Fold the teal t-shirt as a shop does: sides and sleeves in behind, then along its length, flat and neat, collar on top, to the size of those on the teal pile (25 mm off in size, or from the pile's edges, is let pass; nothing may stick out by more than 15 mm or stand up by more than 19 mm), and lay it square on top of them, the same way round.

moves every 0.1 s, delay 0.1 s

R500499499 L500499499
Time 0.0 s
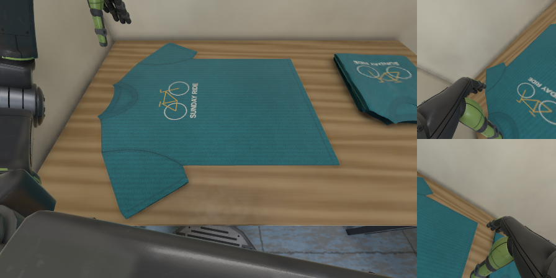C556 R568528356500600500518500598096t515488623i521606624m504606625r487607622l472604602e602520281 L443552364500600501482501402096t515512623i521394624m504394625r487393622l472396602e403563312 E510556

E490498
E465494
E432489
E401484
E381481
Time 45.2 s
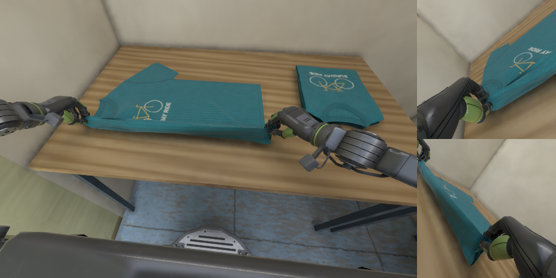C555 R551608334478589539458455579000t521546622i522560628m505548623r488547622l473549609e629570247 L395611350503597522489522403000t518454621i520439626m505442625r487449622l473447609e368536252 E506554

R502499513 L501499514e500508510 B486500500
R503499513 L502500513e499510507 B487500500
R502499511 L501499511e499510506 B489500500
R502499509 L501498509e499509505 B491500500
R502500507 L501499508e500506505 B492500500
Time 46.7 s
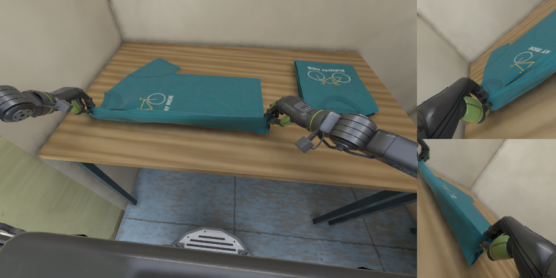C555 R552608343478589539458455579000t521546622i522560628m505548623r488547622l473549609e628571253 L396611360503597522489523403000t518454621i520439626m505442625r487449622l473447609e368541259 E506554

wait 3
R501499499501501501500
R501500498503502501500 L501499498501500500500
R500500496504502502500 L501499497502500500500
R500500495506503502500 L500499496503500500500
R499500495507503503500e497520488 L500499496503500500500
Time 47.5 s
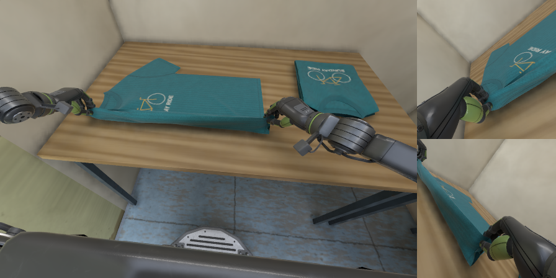C555 R551608343478587544461451578000t521546622i522560628m505548623r488547622l473549609e628574250 L396611359503597524489524404000t518454621i520439626m505442625r487449622l473447609e368542257 E506554

R499501495507503503500e493532484 L501499496503500500500
R497500495507503503500e486545480 L501499496503500500500
R500500495507504503500e479554474 L500499497503500500500
R502501495507505504500e473554471 L500500497503500499500
R504502495507505503500e470548472 L501500496503500499500
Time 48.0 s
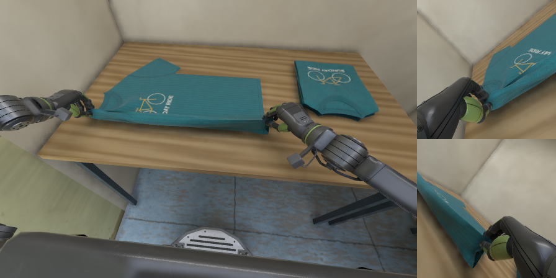C555 R550608341476579556469439573000t521546622i522561628m505548623r488547622l473549609e619598239 L396611358503595530489530405000t518454621i520439626m505442625r487449622l473447609e367543255 E506554

R503502495507505503500e468542474 L501499496503500500500
R502502496506505503500e469535477 L501499496502500500500
R502501497505504502500e475524483
R502500498504502501500 L500499499501500500500
Re492507495 Lt503469481
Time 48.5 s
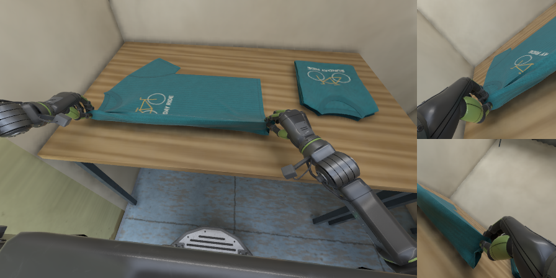C555 R551609339478571566477430568000t521546622i522561628m505548624r488547622l473549609e606614229 L396612356504594533489534406000t518454621i520439626m505442625r487449622l473447609e367543253 E506554

hold
L501499499
hold
hold
hold
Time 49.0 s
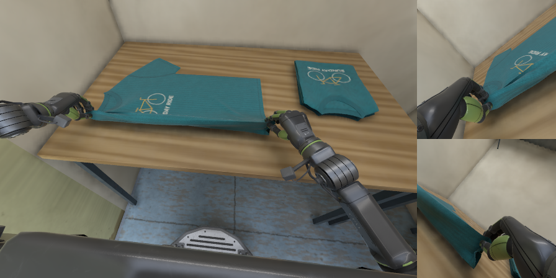C555 R551609339478571567478429567000t521546622i522561628m505548624r488547622l473549609e604615228 L396612356504594534489534407000t518454621i520439626m505442626r487449622l473447609e367543253 E506554

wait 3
R501502498499500500500 L500500498
R500505496 L500501497
R500508494498501500500 L500502495
R500508493497501499500 L500503493
R500507493497500499500 L500503493
R500507493497500499500 L500503493
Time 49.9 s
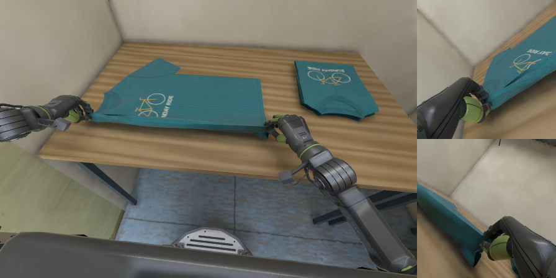C555 R551612337479573565477432570000t521546622i522561628m505548624r488547622l473549609e604615226 L395614353504594534489534407000t518454621i520439626m505442626r487449622l473447609e367543251 E506554

R500506492497500499500 L500502493
R500505492497500499500 L500502492
R501504491496500499500 L500502492501500501500
R500504491496500499500 L500502492
R500503491496500499500 L500501493
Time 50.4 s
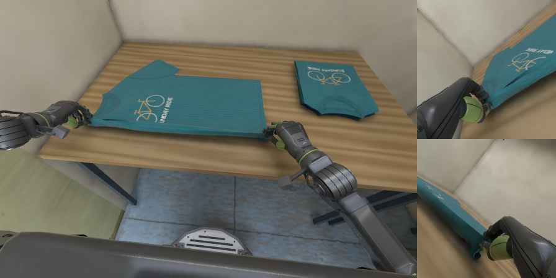C555 R550616332480578560476437574000t521546622i522561628m505548624r488547622l473549609e605614223 L395615349504594535489535407000t518454621i520439626m505442626r487449622l473447609e367542248 E506554

R500502491496500499500 L500501493
R500501494 L501501494
R501500496498500499500 L501500496
hold
R501499499
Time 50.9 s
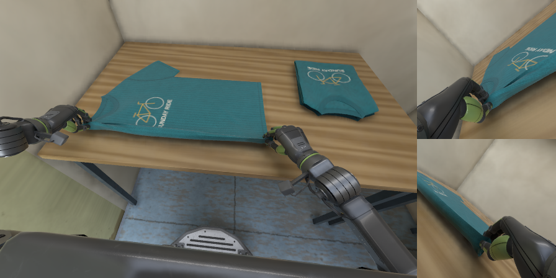C555 R550617329482581556475441577000t521546622i522561628m505548623r488547622l473549609e606613222 L395616346504594535489535407000t518454621i520439626m505442626r487449622l473447609e367542247 E506554

hold
R501500500
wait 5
R501501499499501500500e497503500 L501501499
R500503498497501499500e495505501 L501503497
R499505498495502499500e493506502 L501504497501500500500
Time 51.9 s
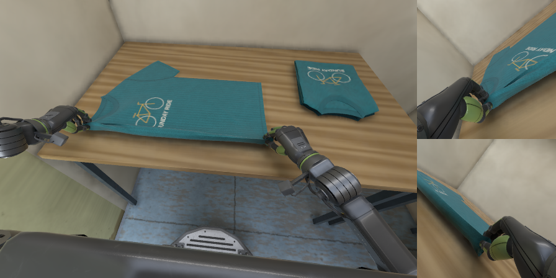C555 R550618328483582554475443579000t521546622i522561628m505548623r488547622l473549609e605614222 L394617346504594534489534407000t518454621i520439626m505442626r487449622l473447609e367542246 E506554

R499505498495503499500e491507503 L501504497
R500505498495503499500e488509503 L501504496501500499500
R500505498494503498500e486510503 L502504496
R500505498494502498500e485510503 L502504497501500500500t503469480
R500505498495502499500e485510502 L502504497501500500500
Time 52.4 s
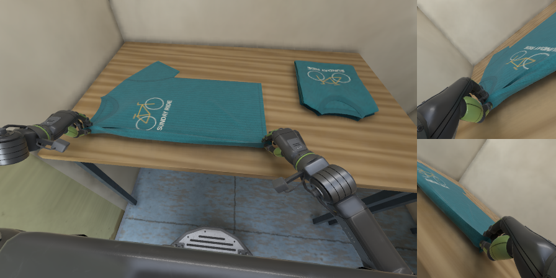C555 R549621327488588546478452585000t521546622i522561628m505548624r488547622l473549609e598619224 L395620344504593536489536407000t518454621i520439626m505442626r487449622l473447609e366545245 E506554

R500504499496502499500e487509501 L502503497501500500500
R500502499e490506501 L501502498
Re495503500
hold
hold
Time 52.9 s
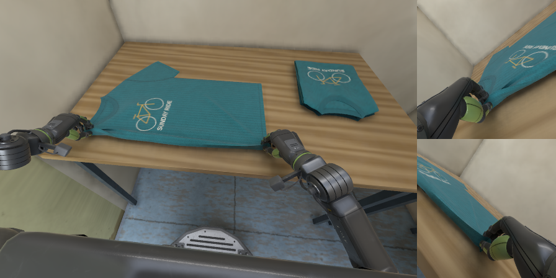C555 R549623326489590543479456587000t521546622i522561628m505548624r488547622l473549609e594622224 L395621343504593537490537408000t518454621i520439626m505442626r487449622l473447609e366546245 E506554

R501499500499500500500 Lt503469481
Rt499525485i497474489m499497497r499504500l499504501 Lt501477487i500522491m500509495r500497500l499497500
R501499499t496502498i498492496m499510501r499515501l498514501 L500498499t498499498i501506496m499498498r500488501l498490501
R501499499499501500500t494480503i499510499m499520502r499525502l499522501 L500498498499500500500t496520503i500493499m499488500r500484500l500484500
R502499499t494475503i499513499m500518502r500516500l501519499 Lt496524504i499489500m499488500r501488499l500487500
R501499499499500500500t495475502i500512498m500517501r501508498l501510499 L501499499499500500500t497524503i499488500m500490500r500490500l501492500
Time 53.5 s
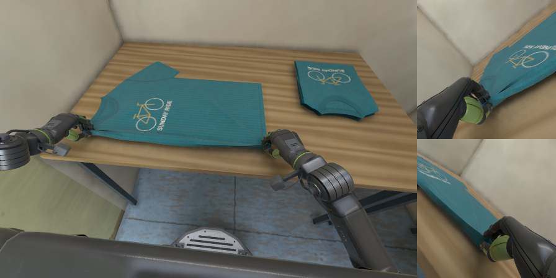C555 R549622326490590542479457588012t517536623i521565626m504562625r486566624l471567611e594622225 L395621343504593536489537408015t516465623i521436625m504434625r487435622l471434610e366545244 E506554

R501499499t499490500i500504498m500507500r501504498l501505499 L502498499t499510501i500495500m500496500r500494500l501494500
R501499499499500500500t500498500i500500499e507496504 L501498499499500501500t500502500m500499500
R501499499r500502500e508494505 L501498499t500498500i500501500
R501499499499500500500t500501500m500499500e506496504 L501498499499500500500m500501500
R500499499499500500500t500501500 L500498499t500499500
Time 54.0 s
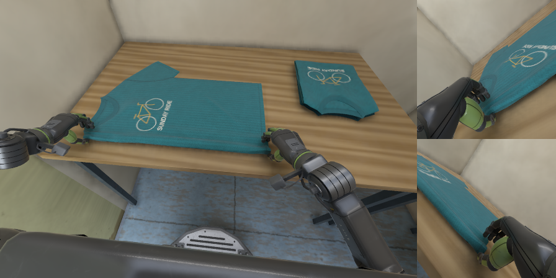C555 R549622325490591540479459589036t515521624i521572625m504572625r487572621l472574609e597620226 L395621342504594535489535407036t515479625i521428625m504428625r487428621l473426610e366544244 E506554

hold
R501499500
hold
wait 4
L502499501
R501501500
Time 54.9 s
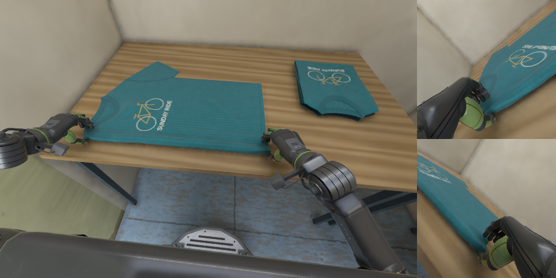C555 R549622325490591540479459589035t515522624i521572625m504571625r487572621l472574609e597620227 L395621342504594535489535407035t515478625i521428625m504429625r487428621l473426610e367543244 E506554

hold
hold
hold
R501497499498501499500t500489500i500511500m500511500r500511500l501509500 L501498498499500501500t500511500i500489500m500489500r500489500l501491500
R501495498497501499500 L500495497497500501500
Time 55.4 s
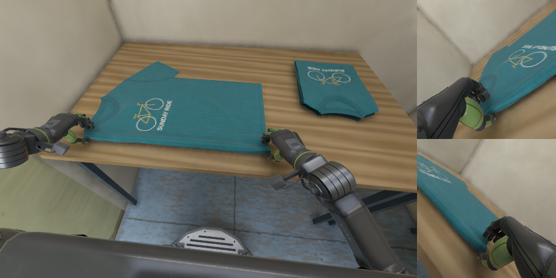C555 R549622325491592539479460589035t515522624i521572625m504572625r487573621l472575609e597620227 L395621342504594534489535407036t515479625i521428625m504428625r487427621l473425610e367543244 E506554

R501492497496502499500l500507500 L500492496496500501500l500492499
R502489497495503499500m500503500r500503500l500504500e507495519 L501489495496500500500m500497500r500497500l499496499
R502485500493504499500e510491529 L500485497495500500500
R501483503492505499500e509489538 L500481501494500501500
R500481506492506499500e506488544 L500479504493500501500
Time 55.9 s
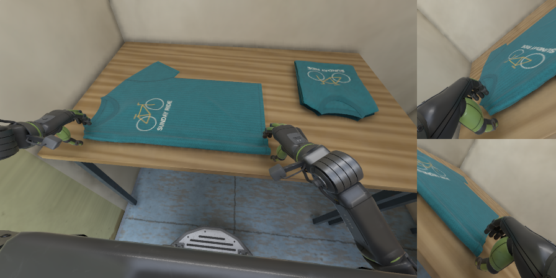C555 R549615324495596529485470594057t515511624i521583625m504583625r487583621l473586610e600617240 L394614340503597526489526404057t515489625i521417625m504417625r487417622l472415609e369532246 E506554

R501480507492506499500e504486546 L501478506493500501500
R501480509492506499500e503483546 L501478508494500501500
R501481510492507499500e502480544 L502479509494500500500
R501484511493506499500e501479538 L502482510495500500500
R501486512494505500500e501479531 L502485511495499501500
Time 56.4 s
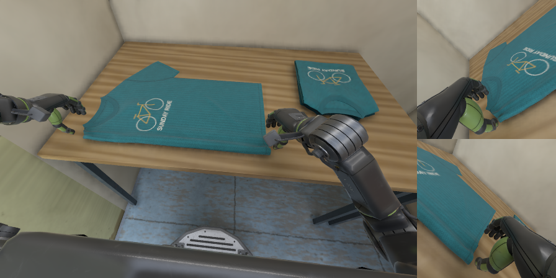C555 R550606327499599517496483599057t515511624i521583625m504583625r487583621l473586610e602610259 L395604343501599515488515402057t515489625i521417625m504417625r487417622l472415609e378513256 E506554

R501487514495505500500e501479527 L502487513496499501500
R501488517495504500500e501479525 L502488516496500500500
R501490520496504500500e501479523 L502489519496500500500
R502491522496504500500e500479521 L502490521497500501500
R502491525496504501500e499478520 L503490524497500501500
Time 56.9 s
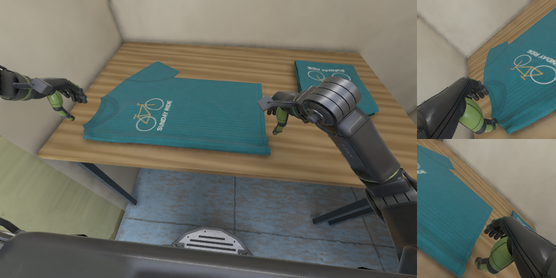C555 R550600338501600506505494600057t515511624i521583625m504583625r487583621l473586610e602596277 L397598353500600506488506401057t515489625i521417625m504417625r487417622l472415609e397499274 E506554

R501492525497504501500e499478519 L503492525497500500500e525497528
R501494523497504500500e499479516 L503494523497500500500e513504520
R501496520498503500500e500482513 L502496518498499501500e504507513
R500497514499502500500e500486509 L501497513499499501500e501506509
R501498509499501500500e500490505 L501497509499500500500e500505507
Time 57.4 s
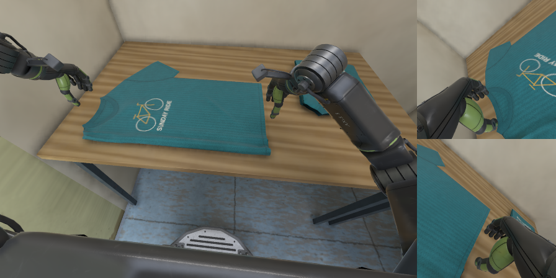C555 R551597349501600500511500599057t515511624i521583625m504583625r487583621l473586610e602585284 L398596364499600500488500401057t515489625i521417625m504417625r487417622l472415609e404500284 E506554

R501498504 L501498504
L501499501
hold
R501499499
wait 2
L501498498
R501498498
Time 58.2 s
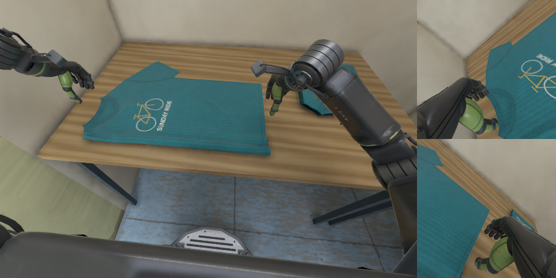C555 R551597351501600500512500599057t515511624i521583625m504583625r487583621l473586610e602584285 L398596366500600499488499401057t515489625i521417625m504417625r487417622l472415609e404501285 E506554

hold
hold
L501498499
hold
B503500500
B513500500
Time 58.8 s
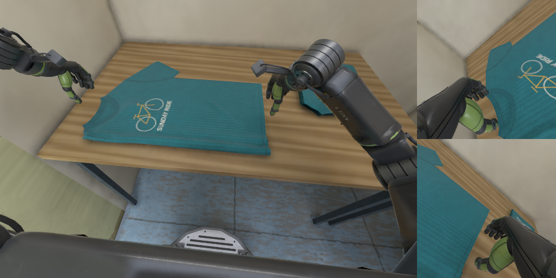C555 R551597351501600500512500599057t515511624i521583625m504583625r487583621l473586610e602584285 L399596366500600499488499401057t515489625i521417625m504417625r487417622l472415609e404500285 E506554

B526500499
B538499498
R501503505 B546499498
B549500499
B547500499
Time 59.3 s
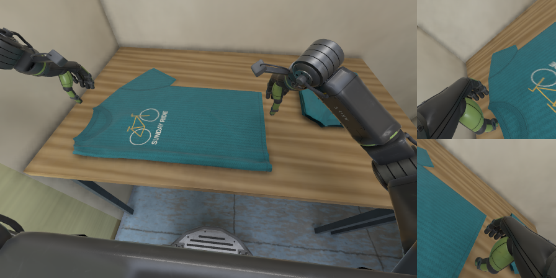C555 R551597351501600500512500599057t515511624i521583625m504583625r487583621l473586610e601584282 L399596366500600499488499401057t515489625i521417625m504417625r487417622l472415609e404501283 E506554

B541500499
B530499499
B516500499
hold
hold
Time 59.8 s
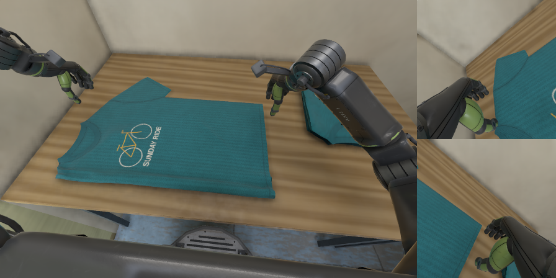C555 R551597349500600499512501599057t515511624i521583625m504583625r487583621l473586610e602584283 L398596364499600499488499401057t515489625i521417625m504417625r487417622l472415609e404500282 E506554

hold
hold
hold
hold
hold
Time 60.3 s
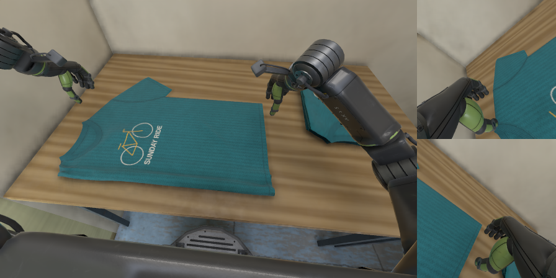C555 R551598351501600499512501599057t515511624i521583625m504583625r487583621l473586610e602584285 L399596366500600499488499401057t515489625i521417625m504417625r487417622l472415609e404500285 E506554

hold
hold
hold
hold
Le494503498
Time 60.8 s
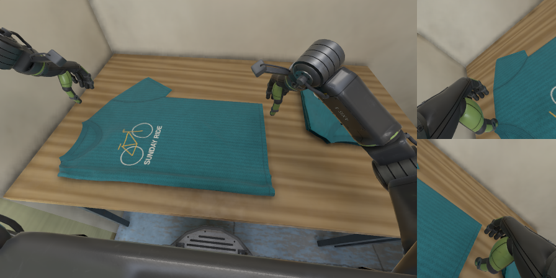C555 R551597350501600500512500599057t515511624i521583625m504583625r487583621l473586610e602584285 L398596366500600499488499401057t515489625i521417625m504417625r487417622l472415609e404500285 E506554

Le490504495
L501498499e490505495
Le490505495
hold
Le491505496
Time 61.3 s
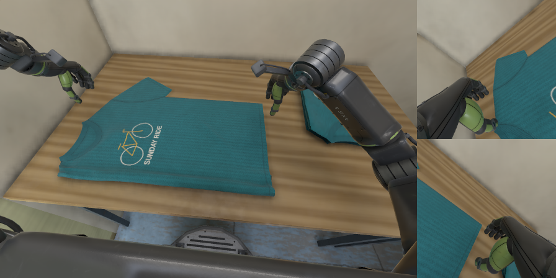C555 R551597350501600500512500599057t515511624i521583625m504583625r487583621l473586610e602584285 L399596366499600499488499401057t515489625i521417625m504417625r487417622l472415609e399502282 E506554

Le488507495
Le489507495
L501498499e490507495
Le489508495
hold
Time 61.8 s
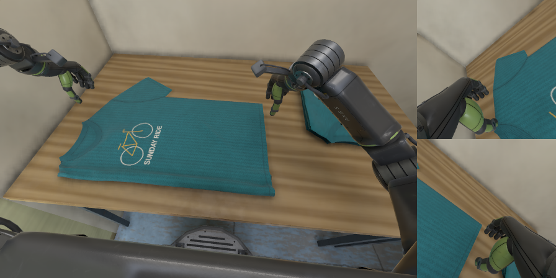C555 R551597350501600500512500599057t515511624i521583625m504583625r487583621l473586610e602584285 L398596366499600499488499401057t515489625i521417625m504417625r487417622l472415609e395505280 E506554

L501499499
hold
hold
hold
R500502500 L501502500
R500505501e503497499 L501505501
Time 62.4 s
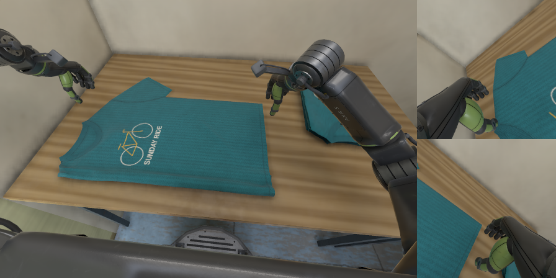C555 R551597351501600500512500599057t515511624i521583625m504583625r487583621l473586610e602585285 L399596366499600499488499401057t515489625i521417625m504417625r487417622l472415609e393507280 E506554

R500510503e506495498 L501509503501500499500e502505508
R500512505e504498498 L501512505
R499514505 L501514506501500500500
R499515505 L502514506
R499515505 L501514505e504508513
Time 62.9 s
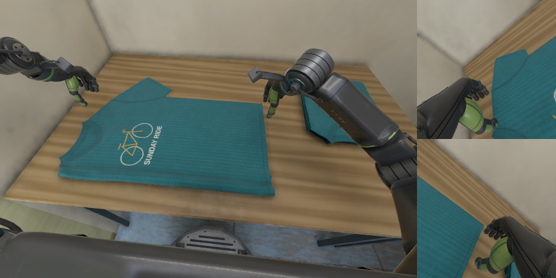C555 R550604353501600499512500599057t515511624i521583625m504583625r487583621l473586610e603584284 L399603369500600500488500401057t515489625i521417625m504417625r487417622l472415609e393511285 E506554

R499515505501499500500 L501514505501500500500
R499514504 L501514506502499500500
R500514504501500501500 L502513505
R500511503 L502510504
R500507502 L501507502
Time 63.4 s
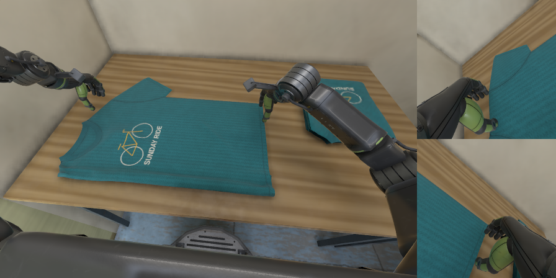C555 R549613356500600500511500599057t515511624i521583625m504583625r487583621l473586610e602588283 L400612372501600502489502401057t515489625i521417625m504417625r487417622l472415609e394516290 E506554

hold
R500500499
L501498499
hold
hold
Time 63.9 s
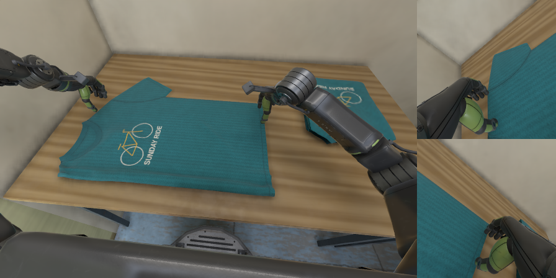C555 R549614357500600501511499599057t515511624i521583625m504583625r487583621l473586610e602588283 L400613373501600502489502401057t515489625i521417625m504417625r487417622l472415609e394517290 E506554

R501502499 L501501499
R501505499 L501504500
R501508500 L502507500
R501510500 L502508499
R501511500 L502509499
R501510499 L502510499
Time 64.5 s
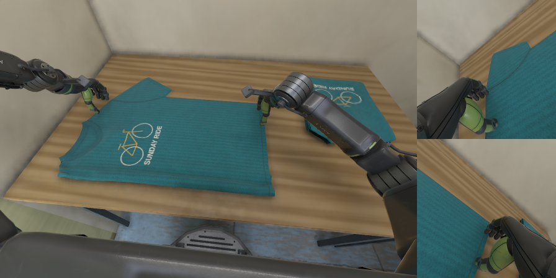C555 R549618357500600500511500599057t515511624i521583625m504583625r487583621l473586610e602590282 L400617373501600502489502401057t515489625i521417625m504417625r487417622l472415609e394519292 E506554

R501509499 L502508500500500501500
R501508500 L502507500
R501506500 L502504500
R501503499 L501503499
R501501499
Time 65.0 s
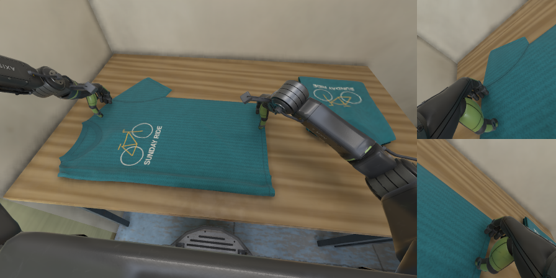C555 R549623357500600501511499599057t515511624i521583625m504583625r487583621l473586610e602591281 L401622373500600501489501401057t515489625i521417625m504417625r487417622l472415609e394522294 E506554

hold
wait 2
L501499499
R501501499 L501500499
R501502499 L501501499
R501503499 L500502499
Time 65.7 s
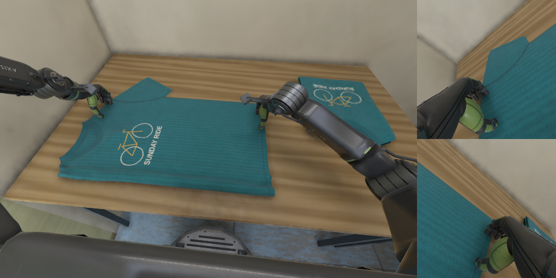C555 R549624357500600501511499599057t515511624i521583625m504583625r487583621l473586610e602592280 L401622373500600501489501401057t515489625i521417625m504417625r487417622l472415609e394522294 E506554

R500502499 L500502499
R500502499 L501502499
R501503499 L501502499
R501503499 L501502499
R501503499 L501501499
